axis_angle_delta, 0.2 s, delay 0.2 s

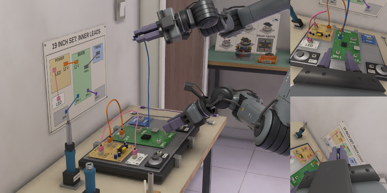R 567 68 415, 92 22 -33, 39 -37 85, 12. L 475 26 116, 83 -4 -56, -5 -100 -1, 43. Base. Camera 169 1344 645, 27 -91 -30, -96 -28 0

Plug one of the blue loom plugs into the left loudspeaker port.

right position: 0.0 0.0 0.0; gripper: 0.0
left position: 3.3 -0.4 0.1; rotation: 0.28 0.69 0.67 6.6; gripper: 3.7
base: 0.0 0.0 0.0
